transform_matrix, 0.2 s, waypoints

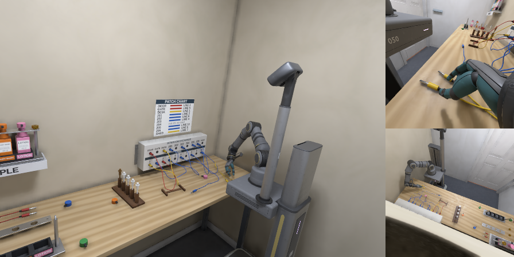R 333 -85 46, -59 7 -81, 13 99 0, 15, tips 13 20 105, 13 59 105, 6 37 62. Base. Camera -524 1197 777, 69 -67 -26, -67 -74 11
matrix: -0.801 0.127 -0.585 0.333 0.103 0.992 0.074 -0.085 0.590 0.000 -0.807 0.046; gripper: 0.015; thumb: 0.013 0.020 0.105; index: 0.013 0.059 0.105; middle: 0.006 0.037 0.062
base: 0.000 0.000 0.000

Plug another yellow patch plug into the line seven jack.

matrix: -0.804 0.132 -0.580 0.304 0.111 0.991 0.072 -0.080 0.585 -0.006 -0.811 0.017; gripper: 0.016; thumb: 0.012 0.020 0.105
